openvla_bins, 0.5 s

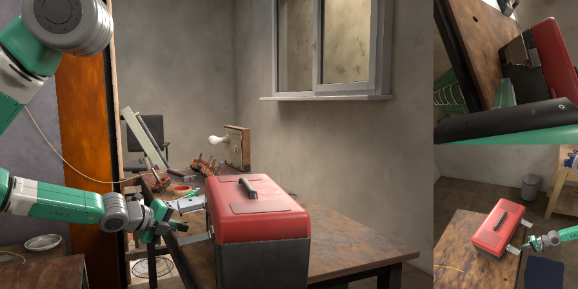R -96 237 962, 72 32 62, 46 -88 -8, 0. Base. Camera 429, -3 -99 -14

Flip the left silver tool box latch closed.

127 132 130 127 128 129 1 128 128 128
